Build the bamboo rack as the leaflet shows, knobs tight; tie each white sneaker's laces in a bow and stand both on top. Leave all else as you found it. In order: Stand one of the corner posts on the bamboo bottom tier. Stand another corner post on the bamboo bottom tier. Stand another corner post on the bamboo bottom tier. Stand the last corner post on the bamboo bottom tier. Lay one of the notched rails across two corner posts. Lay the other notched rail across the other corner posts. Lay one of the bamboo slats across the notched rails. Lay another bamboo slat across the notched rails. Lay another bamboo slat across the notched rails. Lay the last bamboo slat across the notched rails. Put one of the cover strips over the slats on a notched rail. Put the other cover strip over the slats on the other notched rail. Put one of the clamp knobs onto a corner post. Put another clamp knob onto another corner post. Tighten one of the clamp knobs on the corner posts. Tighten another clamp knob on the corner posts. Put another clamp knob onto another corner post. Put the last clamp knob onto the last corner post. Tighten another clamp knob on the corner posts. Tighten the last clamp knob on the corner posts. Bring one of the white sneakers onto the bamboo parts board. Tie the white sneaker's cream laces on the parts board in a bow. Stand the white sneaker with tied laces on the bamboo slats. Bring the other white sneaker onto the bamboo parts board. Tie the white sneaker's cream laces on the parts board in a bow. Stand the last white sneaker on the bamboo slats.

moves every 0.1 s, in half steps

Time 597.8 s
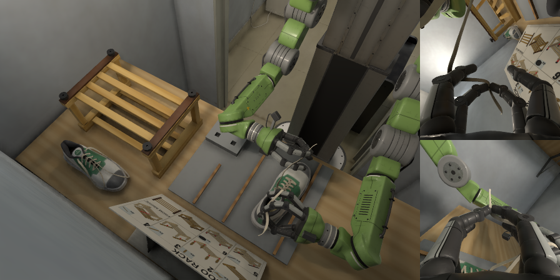C561 R559696345583492445450447432000t518497643i518508643m482531647r482462647e552697442 L528699309410495542468574441053t518538647i518469647m482494643r482506643e618690351

R487526497450506530500 L524512528544514484500
R484526495449506533500 L525512527542514481500
R481526494450506535500 L526512529541514479500
R480524492452504534500 L528510528538512478500
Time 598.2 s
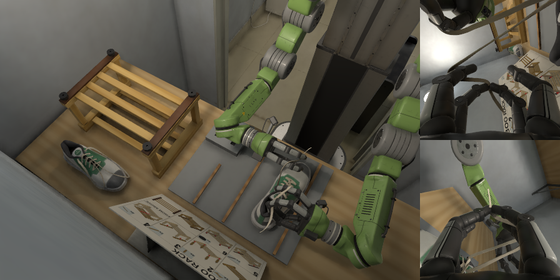C561 R555703343583492445467413463000t518497643i518508643m482531647r482462647e550699440 L534702315414493550477593473053t518538647i518469647m482494643r482506643e620691352

R480524492453504536500 L528514528539512475500
R479520490451504536500 L529512526538512478500
R477518490451504532500 L531514525536510483500
R470516491454506510500 L531522520533510499500
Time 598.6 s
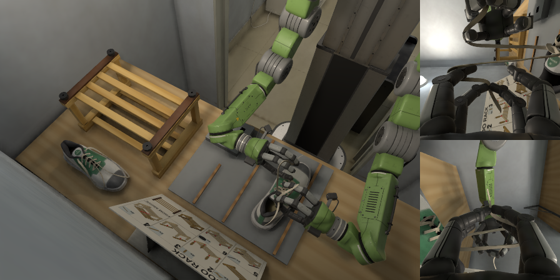C561 R550707341583492445488401497000t518497643i518508643m482531647r482462647e546700436 L541706320416491554490599501053t518538647i518469647m482494643r482506643e622692355

R469514493460506492500 L528526515528506515500
R478508496477504490500 L518518509516502514500
hold
hold
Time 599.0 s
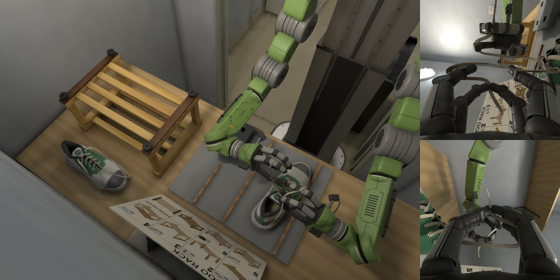C561 R545708340581480445483402512000t518497643i518508643m482531647r482462647e543701432 L544709321418480554483598511053t518538647i518469647m482494643r482506643e623693354

R505498504500500500500
hold
hold
hold
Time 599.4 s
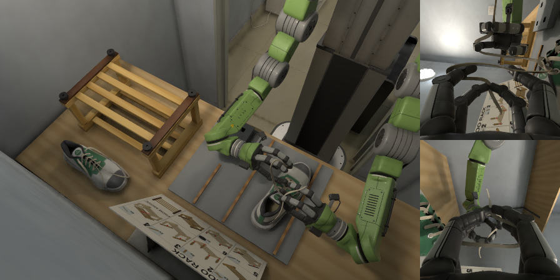C561 R546708340581479445483402512000t518497643i518508643m482531647r482462647e543701432 L544708321418480554483598511053t518538647i518469647m482494643r482506643e623693354

R494500492502498499500 L508500512498500501500
R488502481503498496500 L516500523496500505500
R484502477504498495500 L520500530493500504500
R486504478506500499500 L517504529495500503500
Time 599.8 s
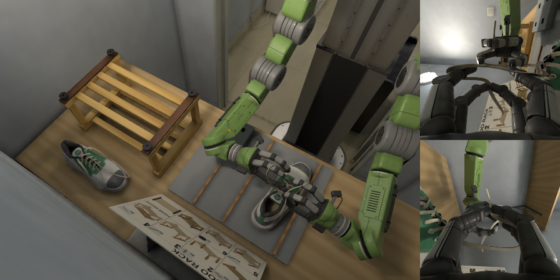C561 R544709338582479447480402509000t518497643i518508643m482531647r482465646e540700428 L546708324418480554481598507056t516541647i518469647m482494643r482506643e625695358

R486506478506502503500 L512518528495500496500
R492512480505502509500 L504526525498502492500
R499514494504500507500 L500514509497502495500
hold
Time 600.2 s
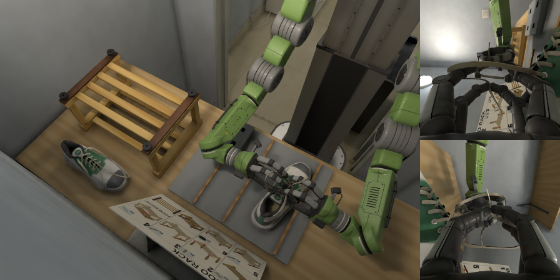C561 R542712334582484446484401504000t518497643i518508643m482531647r482463647e537699425 L547712328418484555484599504054t518538647i518469647m482494643r482506643e626697361

hold
hold
hold
L501500502t500498500i500483500
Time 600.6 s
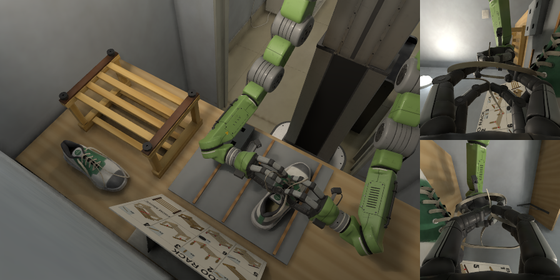C561 R542712334582484445484401504000t518497643i518508643m482531647r482463647e537699425 L548712327418484555484599504054t518538647i518469647m482494643r482506643e626697361

Li500482501
Li500483500
hold
hold
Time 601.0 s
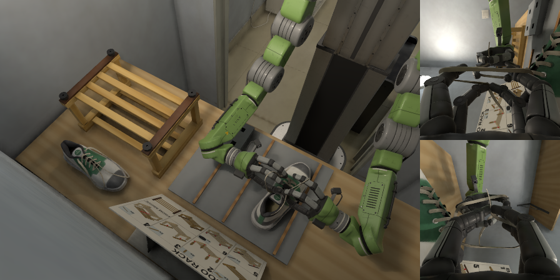C561 R542712334582484445484401504000t518497643i518508643m482531647r482463647e537699425 L547712327418484555484599504069t518536647i518451647m482494643r482506642e626697361

hold
hold
L501498502
hold
hold
Rm500513500
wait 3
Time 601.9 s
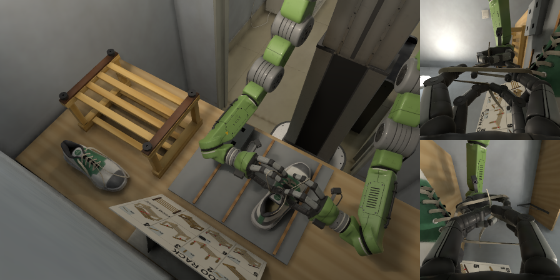C561 R542712334582484445484401504000t518497643i518508643m482541647r482463647e537699425 L547712327418484555484599504069t518536647i518451647m482494643r482506642e626697361

hold
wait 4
R508498498504500507500 L494498505496500493500
R515498494507500514500 L489498510493500486500
R519498493508500516500 L486498512492498484500
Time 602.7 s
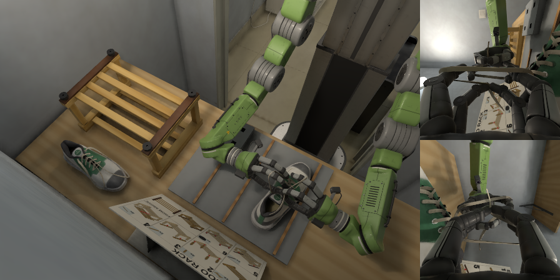C561 R543712333583488445487401503000t518497643i518508643m482542647r482463647e538699426 L546712328418488555487599502069t518536647i518451647m482494643r482506642e626697362

R517498494507500514500 L486498512493498486500
R516498492506502511500 L486498512494500489500
R515500494505502509500 L487498509495500491500
R510498497 L492500506
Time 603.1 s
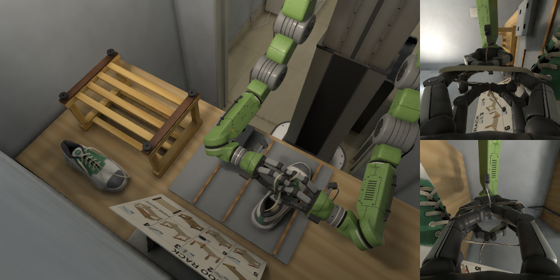C561 R547712331583498444496400497000t518497643i518508643m482543647r482463646e540699427 L543713330417499555496600497070t518536647i518451647m482494643r482506642e626697364

R504498500
hold
hold
R504500500498500501500 L496502505
R508504498496500502500 L494504505502500499500
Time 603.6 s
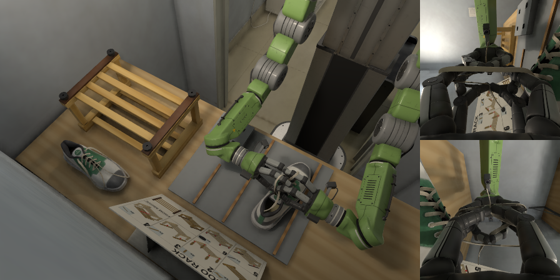C561 R547713331583500444498400497000t518497643i518508643m482544647r482462646e541699427 L542713330417500555498600497071t518536647i518449647m482494643r482506642e626697365

R508506498 L492504506
R508506498499498503500 L494504505503500496500
R506504499499498503500 L496504505
hold
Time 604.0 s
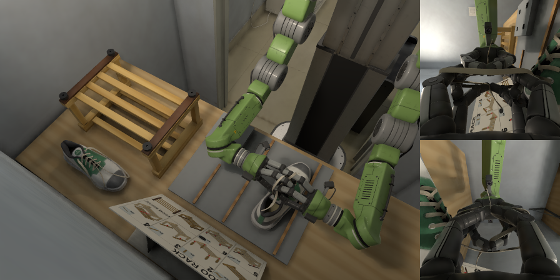C561 R548714330583500445499400499000t518497643i518508643m482544647r482462646e541699427 L541714331417500555500600499071t518536647i518449647m482494643r482506642e626697364

hold
hold
Lt500481500i500518500
Lt500478499i500514501
R503498501 Lt500478498i500518499
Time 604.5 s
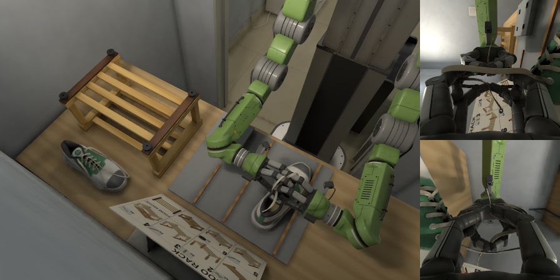C561 R549714330583500445499400499000t518497643i518508643m482545647r482462646e541699427 L541714331417500555500600499048t518522647i518458647m482494643r482506642e625697364

Lt500478495i500518498
Lt500481495i500518497
Li500516497
Li500514498
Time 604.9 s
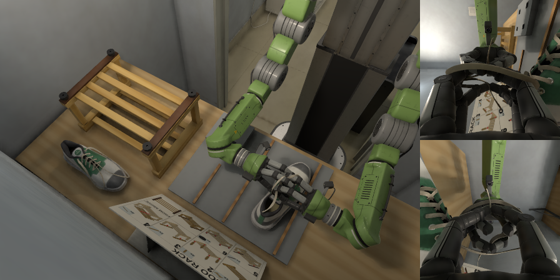C561 R549714330583500445499400499000t518497643i518508643m482544647r482462646e541699427 L541714331417500555500600499008t518499642i518475645m482494643r482506642e625697364

Li500513498
Li500513498
Li500513497
Li500513497
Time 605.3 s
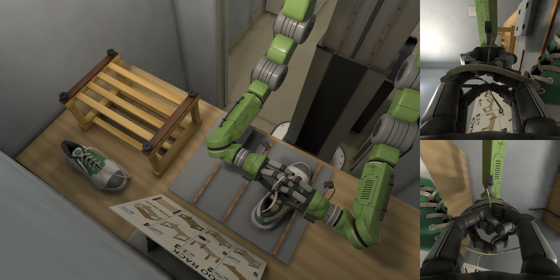C561 R549714330583500445499400499000t518497643i518508643m482544647r482462646e541699427 L541714331417500555500600499000t518498642i518485644m482494643r482506642e625697364

Li500513496
Rm500490500r500510500 Li500514496
Rm500487501r500508503 Li500514495
Rm500482498r500516498 Li500514495
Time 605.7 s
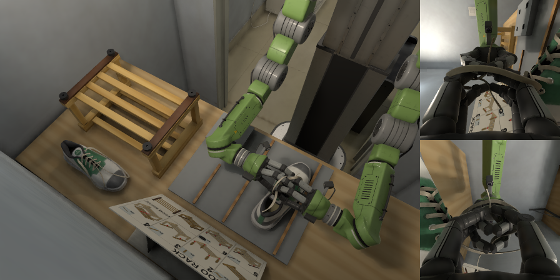C561 R549714330583500445499400499000t518497643i518508643m482538647r482468647e541699427 L541714331417500555500600499000t518500642i518489645m482494643r482506642e625697364

Rm500482497r500517496 Li500514494
Rm500483496r500517495
Rm500486497r500514496
Rm500487498r500512497
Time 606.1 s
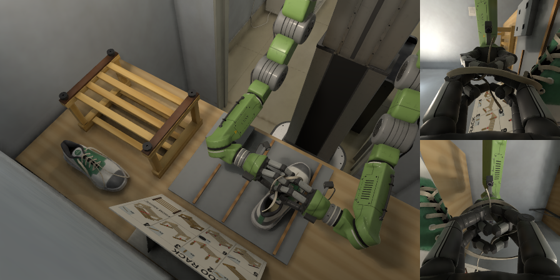C561 R549714330583500445499400499000t518497643i518508643m482519644r482486643e541699427 L541714331417501555500600499000t518501643i518489645m482494643r482506642e625697364

Rm500488498r500512497
Rm500488497r500512497
Rm500488497r500510497
Rm500488496
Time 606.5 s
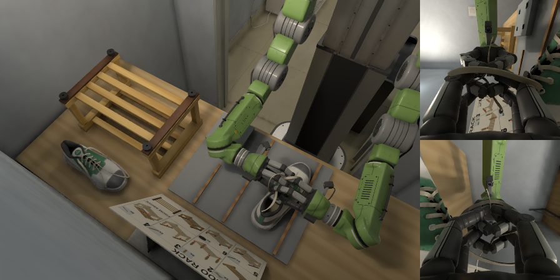C561 R549714330583500445500400499000t518497643i518508643m482510643r482497641e541699427 L541714331417501555500600499000t518501643i518489645m482495643r482506642e625697364

Rm500488496
hold
R499498503
R496500505r500506497 L507502501
R490502507498500501500 L512504496500500500500
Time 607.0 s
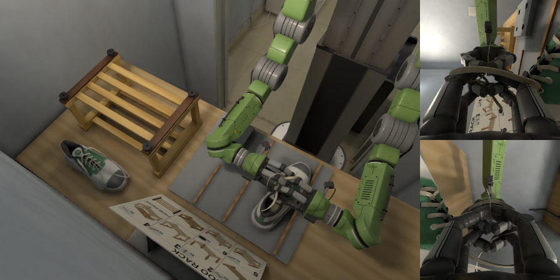C561 R548714331583500445500400499000t518497643i518508643m482508643r482496642e541699427 L541714330417501555500600499000t518501643i518490644m482494643r482506642e625697364

R487504509 L515506494
R485506510500500504500 L515504494499500498500
R487506509505500509500 L515504494495500491500
R488504508509500513500e497500499 L514504493491500487500e503488496
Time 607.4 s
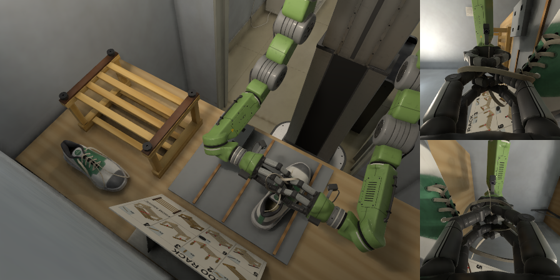C561 R546716332583505445504400497000t518497643i518508643m482507643r482496642e540699427 L544716329417505555504600497000t518501643i518490645m482494643r482506642e626697364

R488504511510500515500e496488502 L514504493489500483500e500492496
R488504511510500515500 L514502493490500485500
R490502507506500511500 L511500494493500490500
R494502505503500505500
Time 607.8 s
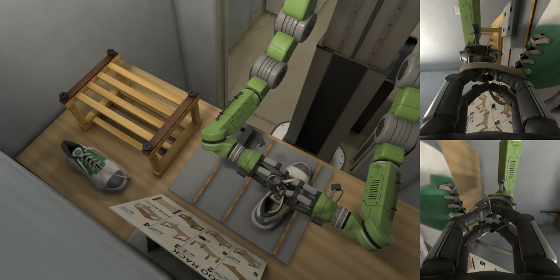C561 R544717333582515445513401492000t518497643i518508644m482507643r482496642e540697428 L546717328418516554513599491000t518501643i518490645m482494643r482506642e627696364

hold
hold
hold
hold
hold
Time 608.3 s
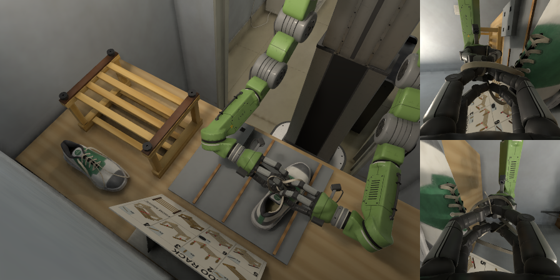C561 R544717333582516445513401491000t518497643i518508644m482507644r482496642e540697428 L546717328418516554513599491000t518501643i518490645m482494643r482506642e627696364

R497504504502500504500 L504504500498500496500
R499508503503500505500 L503508501497500495500
R501510502504500507500 L502510504496500493500
R501512502504500507500 L502510504495500494500
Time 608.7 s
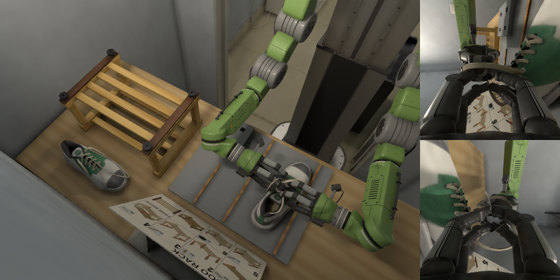C561 R544719334582520446517402489000t518497643i518508643m482507644r482496642e540697428 L546719328418520554517598489000t518502643i518491645m482494643r482506642e627696364

R500512500504500507500 L502512504495500494500
R500510500505500506500 L502510504497500495500
R501506502 L501506502498500496500
hold
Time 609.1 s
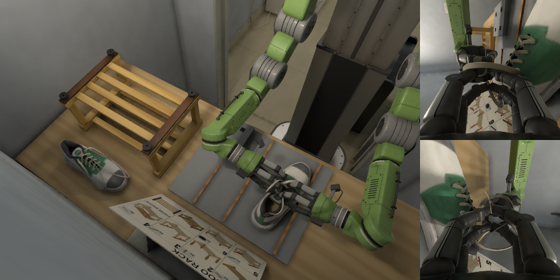C561 R543721333581524446520403486000t518497643i518508643m482507644r482496642e540697428 L546721328419524553520597486000t518502643i518491645m482494643r482506642e627696365

hold
hold
R499500503505500509500 L504500500494500492500
R496500505508500516500 L506500499489500483500
R497500506512500519500 L506500499487500480500
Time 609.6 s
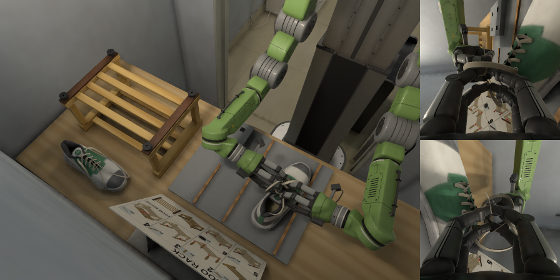C561 R543722334579530447525405483000t518497643i518508643m482507644r482496642e541697428 L547722327421531552525595483000t518502643i518491644m482494643r482506642e627695365

R497500506512500519500 L505500497488500481500
R496500505513500520500 L507500496488500481500
R496500505513500520500 L506500499488500481500
R496500505513500520500 L506500499487500480500
